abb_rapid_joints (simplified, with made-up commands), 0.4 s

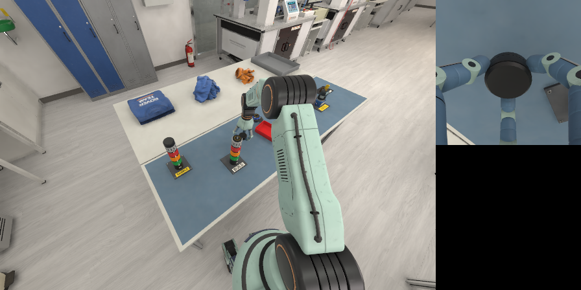R joints 12 48 78 2 48 -157, 571 -132 61, 0 0 -100, -80 60 0, 45, tips 0 -30 146, 26 15 146, -27 15 146. Torso joints 286. Base. Camera 44 188 730, 59 -18 -79, -29 -96 0
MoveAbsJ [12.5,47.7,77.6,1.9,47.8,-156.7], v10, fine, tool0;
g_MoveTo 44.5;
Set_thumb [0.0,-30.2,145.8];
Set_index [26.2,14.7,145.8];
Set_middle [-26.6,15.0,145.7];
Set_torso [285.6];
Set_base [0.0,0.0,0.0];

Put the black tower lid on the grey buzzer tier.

MoveAbsJ [11.3,34.8,83.6,1.5,55.2,-161.6], v300, fine, tool0;
g_MoveTo 29.9;
Set_thumb [0.0,-19.2,142.3];
Set_index [11.5,6.8,140.1];
Set_middle [-12.6,7.0,140.6];
Set_base [-0.3,0.1,0.0];
